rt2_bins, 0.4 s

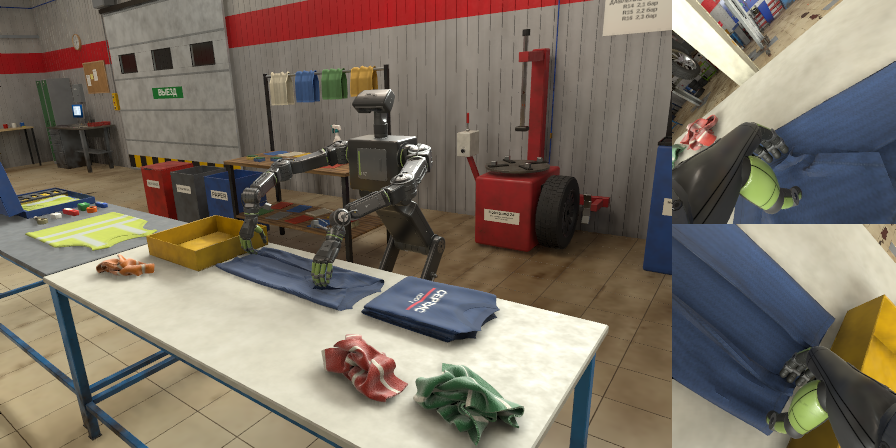R 599 -247 40, -47 0 -88, 88 0 -47, 51, tips 15 14 124, 21 79 125, 4 79 125, -12 80 121, -28 82 109. L 715 233 41, 0 0 -100, -99 -13 0, 50, tips 15 -14 124, 21 -79 125, 4 -79 125, -13 -79 122, -27 -82 110. Base. Camera 1881 1355 729, -71 -64 -29, -65 76 -6

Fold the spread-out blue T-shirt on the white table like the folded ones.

0 128 128 135 128 128 128 120 128 128 128 128 128 128 128 128 128 128 128 128 128 128 128 130 128 133 128 128 128 121 128 128 128 128 128 128 128 128 128 128 128 128 128 128 128 128 128 128
